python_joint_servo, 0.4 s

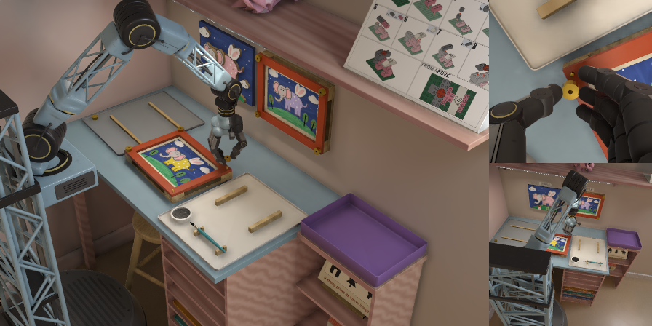R joints 40 38 29 109 -27 40 -146, 657 -192 101, 0 0 -100, -87 49 0, 21, tips 0 -23 176, 30 18 178, 0 21 178, -30 20 178. Torso joints 474. Base. Camera -568 -1775 1482, 52 63 -58, 77 -64 0
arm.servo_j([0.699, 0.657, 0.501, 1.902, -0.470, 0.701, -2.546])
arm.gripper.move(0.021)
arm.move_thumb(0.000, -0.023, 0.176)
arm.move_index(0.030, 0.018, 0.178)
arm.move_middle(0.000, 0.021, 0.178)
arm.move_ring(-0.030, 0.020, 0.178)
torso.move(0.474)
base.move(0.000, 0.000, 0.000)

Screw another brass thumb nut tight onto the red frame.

arm.servo_j([0.698, 0.667, 0.488, 1.913, -0.483, 0.679, -2.541])
arm.gripper.move(0.006)
arm.move_thumb(0.000, -0.019, 0.175)
arm.move_middle(0.000, 0.016, 0.177)
